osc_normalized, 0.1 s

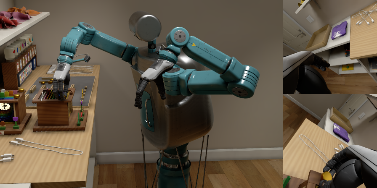R 538 43 154, 0 0 -100, 59 81 0, 17, tips 16 30 124, 24 62 125, 6 63 125. L 297 470 246, 0 0 -100, -91 -42 0, 96, tips 15 12 123, 21 -106 124, 4 -106 125. Base. Camera 705 1598 638, -30 -91 -30, -95 31 1

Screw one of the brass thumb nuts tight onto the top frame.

[0.000, 0.005, 0.006, 0.004, -0.002, -0.070, 0.96, 0.000, 0.000, 0.000, 0.000, 0.000, 0.000, 0.000, 0.000, 0.000, 0.000, 0.000, 0.000, 0.000, 0.000, 0.000, -1.00, 0.000, 0.000, 0.000, 0.000, 0.000, 0.000, 0.000, 0.000, 0.000, 0.000, 0.000, 0.000]
